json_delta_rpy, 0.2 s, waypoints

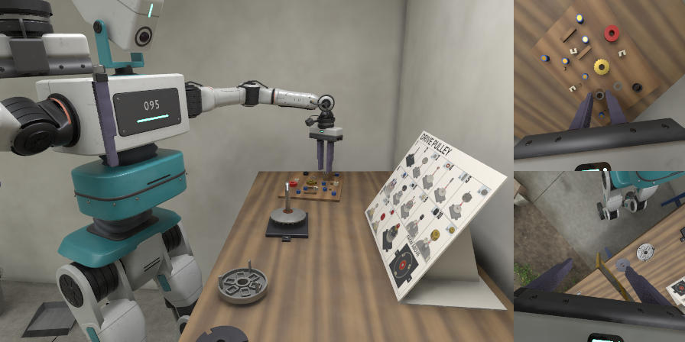R 320 -339 1160, 0 1 -100, 44 90 1, 128. L 377 648 884, 0 0 -100, -94 34 0, 31. Camera 765 -570 1273, -48 83 -30, 87 49 -5

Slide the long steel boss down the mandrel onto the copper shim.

{"right": {"position": {"x": -0.1, "y": 0.1, "z": 0.0}}, "left": {"position": {"x": 2.0, "y": 4.2, "z": -0.6}, "rotation": {"roll": 0.4, "pitch": -0.2, "yaw": 0.0}}}
